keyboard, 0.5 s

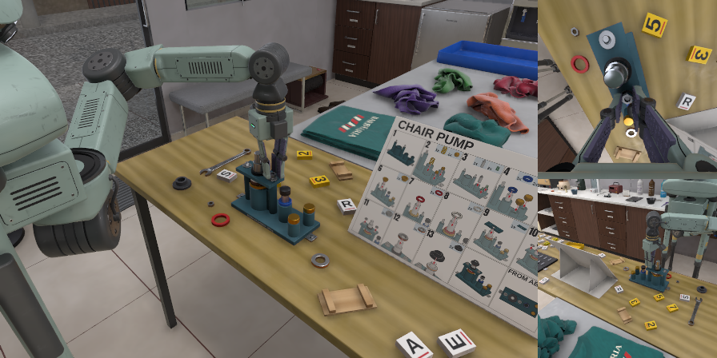R -3 460 754, 1 100 0, 89 0 45, 15. Base. Camera 598, -1 54 84, 100 2 0

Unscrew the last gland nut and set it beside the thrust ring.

> q18 x3
